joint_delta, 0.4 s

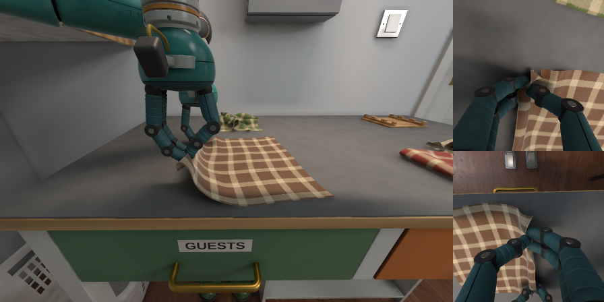R joints 107 29 -71 100 86 -92 2, 413 60 243, 0 1 -100, -4 100 1, 0, tips 0 -4 142, 12 5 145, -12 7 145. L joints 103 37 -75 70 -94 84 -27, 592 66 193, 1 0 -100, 15 -99 0, 0, tips 0 4 141, 12 -8 145, -12 -6 144. Torso joints 406. Base. Head 0 25. Camera 191 0 345, 91 0 -42, 0 -100 0

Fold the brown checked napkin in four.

Rt500516491i500486494m500485493 L510502504500506511500500t500485492i500515494m500513494
